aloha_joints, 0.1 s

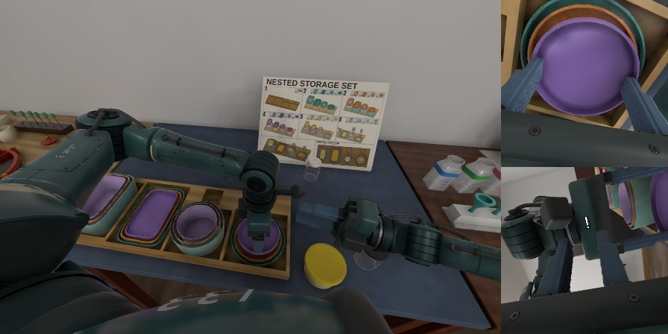R joints 80 42 -114 108 27 34 129, 369 32 166, -9 100 -2, 0 -2 -100, 27. L joints 75 41 -94 121 73 -84 14, 354 123 55, 0 0 -100, -93 -38 0, 84. Torso joints 348. Base. Head 24 43. Camera 105 34 521, 67 30 -68, 41 -91 0
[1.312, 0.708, -1.636, 2.108, 1.280, -1.473, 0.239, 0.76, 1.388, 0.728, -1.994, 1.879, 0.466, 0.588, 2.254, 0.24, 0.348, 0.000, 0.000, 0.000, 0.417, 0.752]

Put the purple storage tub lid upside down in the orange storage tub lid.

[1.307, 0.713, -1.638, 2.108, 1.272, -1.464, 0.235, 0.85, 1.388, 0.728, -1.993, 1.879, 0.466, 0.587, 2.254, 0.24, 0.348, 0.000, 0.000, 0.000, 0.417, 0.752]
